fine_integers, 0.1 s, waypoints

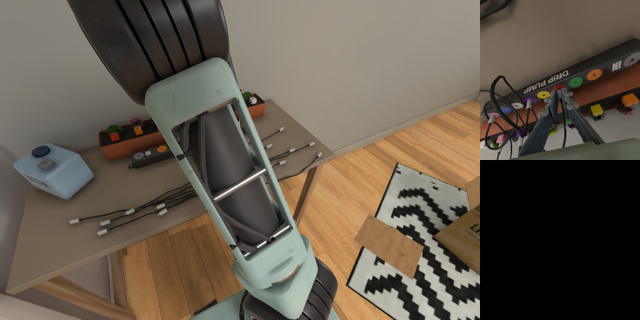R 623 20 852, 55 -10 -83, 18 98 0, 11. Base. Camera -7 100 1348, 63 -30 -71, -43 -90 0
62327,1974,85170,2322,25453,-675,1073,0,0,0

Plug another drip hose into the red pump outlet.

62319,1744,84736,774,25673,-276,0,-26,20,0
